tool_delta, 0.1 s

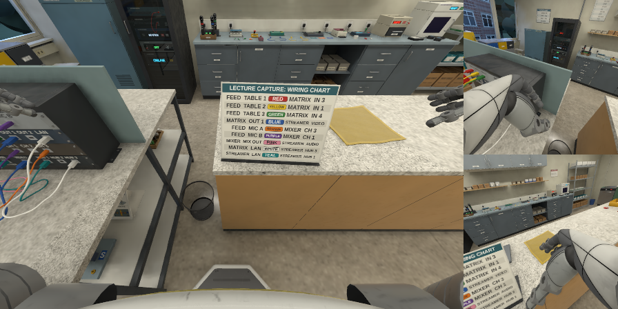R 472 193 318, -46 76 46, 71 0 71, 103, tips 9 -10 133, 25 109 136, 7 110 135, -12 110 132. L -472 190 317, 46 76 45, 71 0 -71, 16, tips 15 -28 134, 16 -74 135, 7 -46 80, -11 -44 71. Base. Head 0 48. Camera 1412, 0 74 67, 100 0 0

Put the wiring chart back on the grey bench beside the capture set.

R508500499500500500499t500503501i500501500m500497500r500496500 L500500500500500500501t500500500i500501500m500500500r500500500 B500500500 E500499
